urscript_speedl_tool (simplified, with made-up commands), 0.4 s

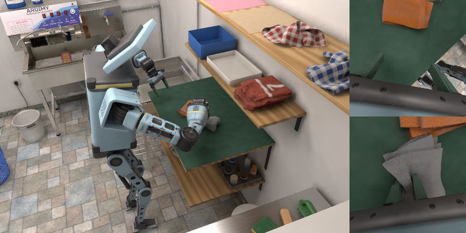R 118 1185 1359, 14 96 26, 45 -30 84, 22. L -136 1096 1602, 45 85 -29, -54 0 -84, 101. Base. Camera 2092, -3 64 77, 100 5 0

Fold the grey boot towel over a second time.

right: speedl(in_tool([-0.001, 0.002, -0.010, 0.02, -0.03, -0.01]), a=5)
right: rq_move(218)
left: speedl(in_tool([0.000, 0.000, 0.000, 0.00, 0.00, 0.00]), a=5)
left: rq_move(21)
set_base([0.000, 0.000, 0.000])
